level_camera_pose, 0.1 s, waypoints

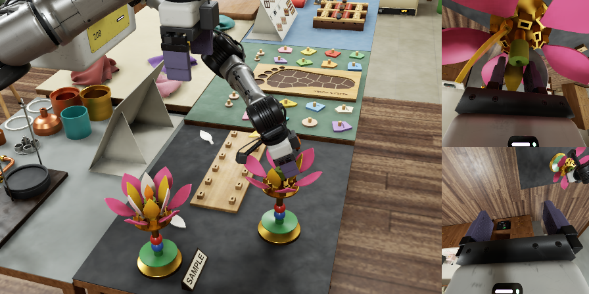R -65 326 753, 0 100 0, 31 0 95, 94. L 140 755 1034, 37 93 3, -6 -1 100, 36. Base. Camera 975, -3 55 83, 100 5 0
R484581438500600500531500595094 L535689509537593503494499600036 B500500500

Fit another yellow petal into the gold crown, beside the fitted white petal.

L535689509536593503494499600046
